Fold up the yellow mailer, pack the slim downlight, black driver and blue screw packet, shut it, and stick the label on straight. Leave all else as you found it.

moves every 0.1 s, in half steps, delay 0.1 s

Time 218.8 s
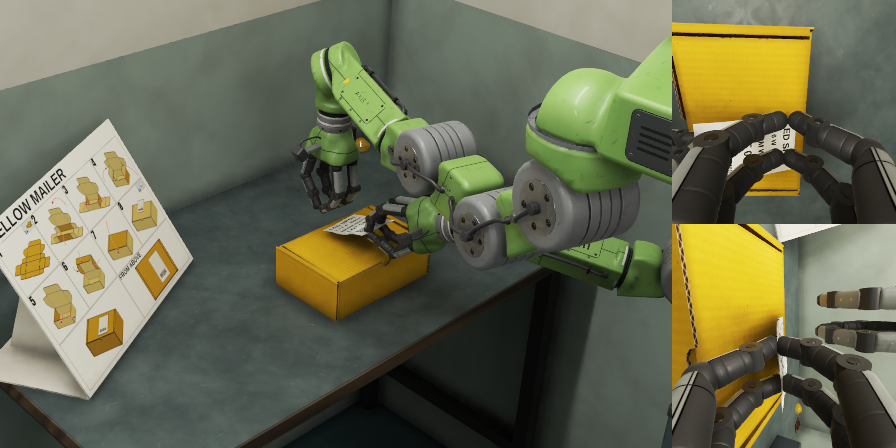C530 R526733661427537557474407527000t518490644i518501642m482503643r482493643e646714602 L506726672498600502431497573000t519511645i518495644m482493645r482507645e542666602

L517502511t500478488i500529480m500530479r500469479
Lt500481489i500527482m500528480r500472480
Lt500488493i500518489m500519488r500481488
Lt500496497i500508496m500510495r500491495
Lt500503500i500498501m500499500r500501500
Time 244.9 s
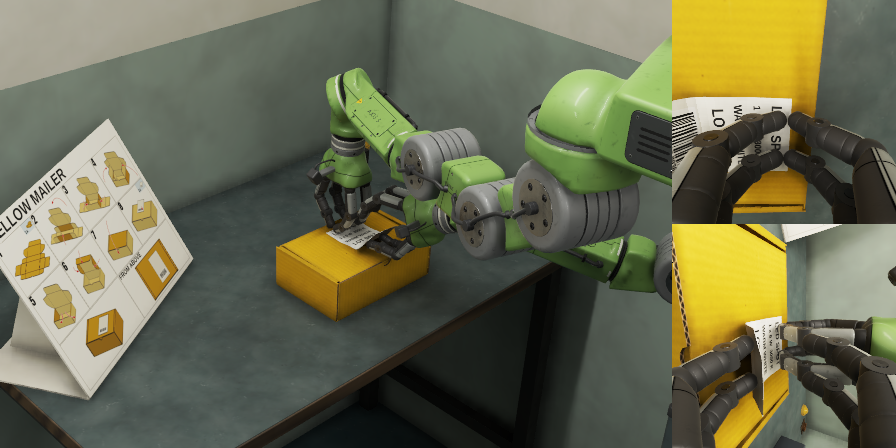C530 R524731662429543555470410532039t518468647i518523646m482523646r482468646e642713603 L511739677497600504431496573000t519510644i518494645m482492644r482508644e544672604

Lt500477487i500531478m500530479r500470479
Lt500480489i500527481m500527482r500473481
R504500494 Lt500488494i500518489m500518490r500482490
R518500479506500504500 Lt500495498i500509496m500508497r500491497
R533500463511500509500 Lt500502500i500499501m500499501r500501501
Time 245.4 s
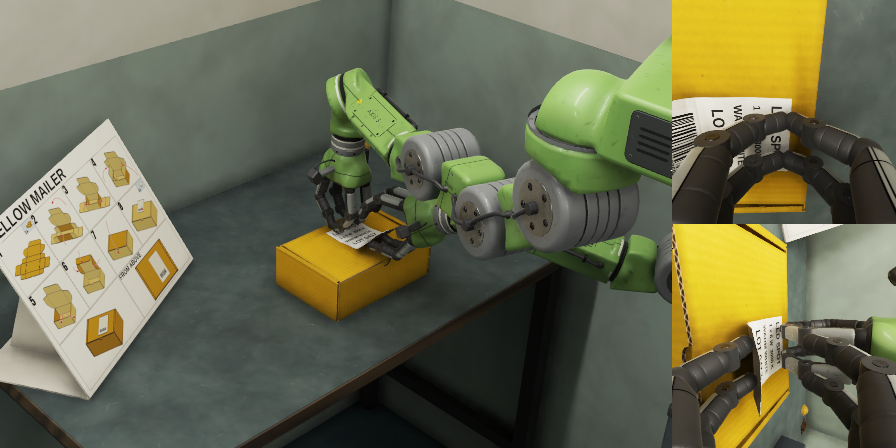C530 R525731661429543555470410531039t518468647i518523646m482523646r482468646e642713603 L511739677497600504431496573000t519507643i518497643m482495642r482505642e544672604

R542500453509500509500t500501499i500499500m500499500r500502500 Lt500503501i500497502m500497502r500503502
R542498457 Lr500502501
R526498474 Lt500497499i500504498m500505498r500495498
L500500498t500486493i500520488m500520489r500480488
Lt500478487i500531478m500531479r500469478
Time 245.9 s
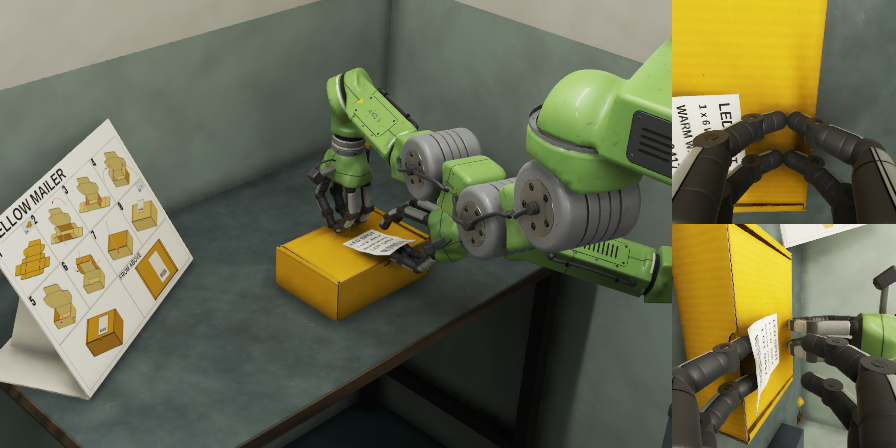C530 R533730653427537557474407527038t518469646i518522646m482522646r482471646e654714600 L511739677497600504431496573000t519509644i518495644m482493644r482506644e544672604

R498500498 Lt500482489i500526482m500526482r500474482
Rm500499500 Lt500489494i500517490m500517490r500483490
Lt500496498i500507496m500507496r500492496
Lt500503502i500497502m500498502r500502502
Lt500504501i500496502m500497502r500503502
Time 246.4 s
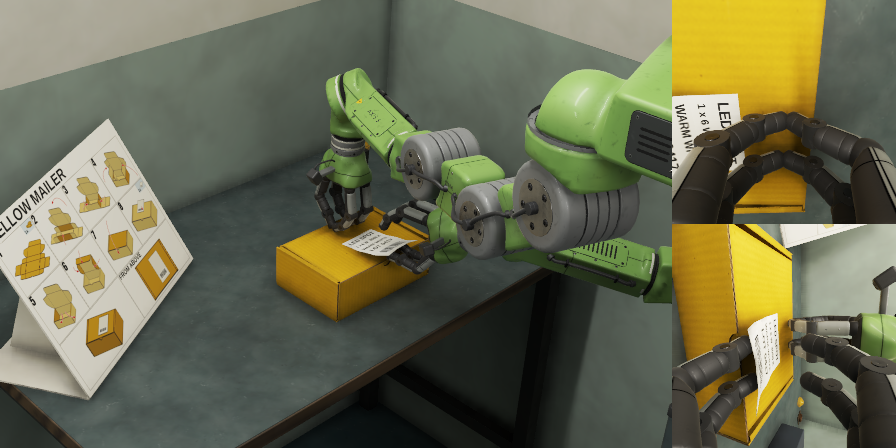C530 R533731653427537557474407527038t518469646i518522646m482522646r482471646e654714600 L511739677497600504431496573000t519508643i518496644m482494643r482505643e544671604

Rt500501500 Lt500503501
Lt500494498i500509496m500508496r500492496
Lt500483492i500524486m500523486r500477486
Ri500499500 Lt500477486i500532477m500531478r500469477
Lt500483490i500525483m500524484r500475484
